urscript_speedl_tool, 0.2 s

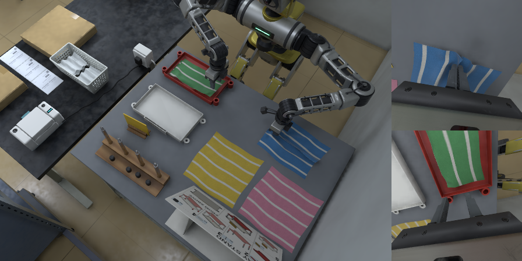R 85 1133 816, 0 100 0, 62 0 79, 40. L 354 1220 608, 1 100 1, 62 -1 79, 2. Base. Camera 1236, -1 89 45, 100 1 0

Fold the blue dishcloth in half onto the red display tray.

speedl(in_tool([0.000, 0.000, 0.000, 0.00, 0.00, 0.00]), a=5) # right
rq_move(163) # right
speedl(in_tool([0.093, 0.003, 0.001, 0.00, 0.00, 0.00]), a=5) # left
rq_move(255) # left
set_base([0.000, 0.000, 0.00])
